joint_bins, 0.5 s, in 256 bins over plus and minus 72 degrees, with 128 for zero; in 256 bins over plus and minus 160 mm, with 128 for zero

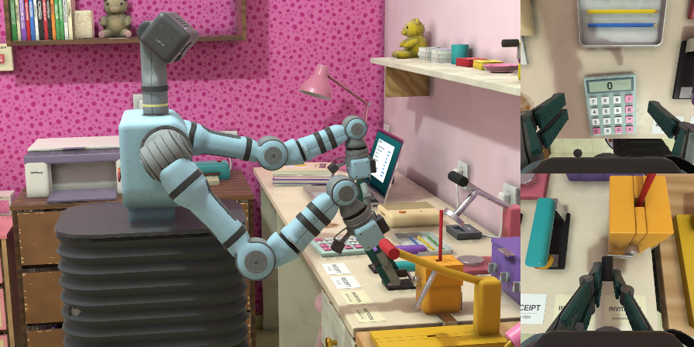R joints 34 10 99 11 -104 2, 531 -261 73, 49 1 -87, 1 -100 -1, 17. L joints 70 0 42 0 -106 0, 582 211 113, 10 0 -99, 0 -100 0, 120. Torso joints 237. Camera 37 -1960 657, 12 97 -19, 99 -12 -2

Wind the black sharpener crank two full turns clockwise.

136 140 127 141 121 130 1 128 128 127 128 128 128 255 128
